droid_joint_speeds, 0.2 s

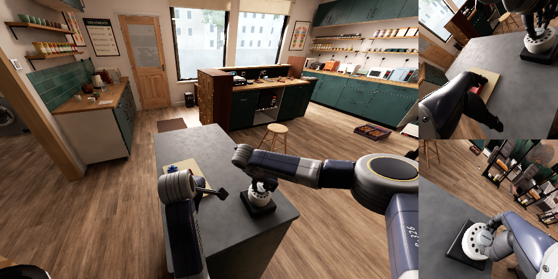R joints 11 96 -108 72 71 -97 126, 567 -130 973, 0 0 -100, 41 -91 0, 33, tips 14 23 124, 24 71 125, 6 70 125, -10 40 59, -21 40 54. L joints -68 46 60 121 -40 -98 -20, 440 111 1011, 0 0 -100, -100 0 0, 96, tips 15 12 123, 21 -106 124, 4 -106 125, -13 -107 122, -28 -104 102. Torso joints 605. Base. Camera 122 15 1488, 83 15 -54, 17 -98 0

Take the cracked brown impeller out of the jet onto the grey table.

[0.69, 0.25, -0.08, 1.03, -0.52, 1.14, -1.32, 0.82, -0.003, -0.026, 0.011, -0.002, 0.012, 0.005, 0.002, 0.014, 0.005, 0.000, 0.004, -0.008, -0.002, 0.006, -0.004, 0.03, 0.04, -0.04, 0.00, -0.03, -0.03, -0.02, 0.00, 0.000, 0.000, 0.000, 0.000, 0.000, 0.000, 0.000, 0.000, 0.000, 0.000, 0.000, 0.000, 0.000, 0.000, 0.000, -0.012, 0.000, 0.000, 0.00]
